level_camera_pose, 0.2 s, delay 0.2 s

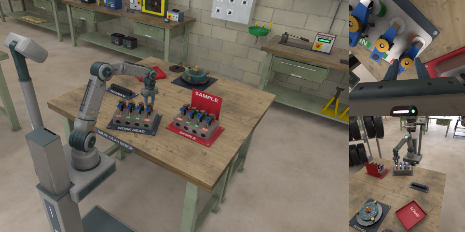R -113 916 1529, 0 100 -1, 83 1 56, 39. Base. Camera 2050, 3 55 83, 100 -6 0
R472729632500600499583501556039 B500500500

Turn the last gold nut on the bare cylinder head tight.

R472730632500600499519501598039
